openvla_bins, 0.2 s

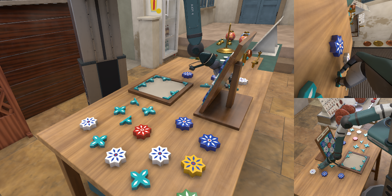R 394 -66 854, 37 92 -13, 87 -29 41, 7, tips 15 31 125, 15 63 126, 6 44 74. Base. Camera 392, -4 -87 -49

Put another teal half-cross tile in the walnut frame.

128 128 128 128 128 128 0 128 133 128 129 122 128 128 128 128 128 128 128
